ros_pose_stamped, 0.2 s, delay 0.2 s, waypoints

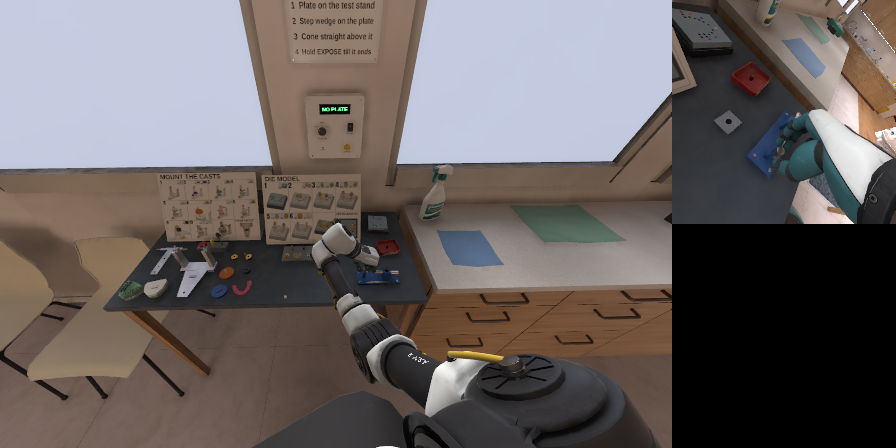R 489 -355 66, 0 0 -100, -20 -98 0, 18, tips 15 30 125, 24 63 126, 6 63 125, -10 41 63, -22 40 57. Base. Head -26 41. Camera 68 -40 729, 68 -32 -66, -43 -90 0
pose: {position: {x: 0.4886, y: -0.3554, z: 0.0658}, orientation: {x: -0.995, y: 0.102, z: -0.001, w: 0.002}}
gripper: {position: 0.0177}
thumb: {thumb_x: 0.0147, thumb_y: 0.0304, thumb_z: 0.1245}
index: {index_x: 0.0235, index_y: 0.0629, index_z: 0.1259}
middle: {middle_x: 0.0063, middle_y: 0.0632, middle_z: 0.1250}
ring: {ring_x: -0.0103, ring_y: 0.0409, ring_z: 0.0629}
little: {little_x: -0.0218, little_y: 0.0395, little_z: 0.0569}
base: {forward: 0.0000, left: 0.0000, turn_left: 0.000}
head: {pan: -0.446, tilt: 0.712}

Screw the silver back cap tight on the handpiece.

pose: {position: {x: 0.4896, y: -0.3564, z: 0.0660}, orientation: {x: -0.998, y: 0.064, z: 0.001, w: -0.001}}
gripper: {position: 0.0182}
thumb: {thumb_x: 0.0149, thumb_y: 0.0305, thumb_z: 0.1245}
index: {index_x: 0.0239, index_y: 0.0631, index_z: 0.1258}
middle: {middle_x: 0.0053, middle_y: 0.0627, middle_z: 0.1252}
ring: {ring_x: -0.0103, ring_y: 0.0410, ring_z: 0.0649}
little: {little_x: -0.0208, little_y: 0.0395, little_z: 0.0593}
base: {forward: 0.0001, left: -0.0001, turn_left: 0.000}
head: {pan: -0.444, tilt: 0.711}
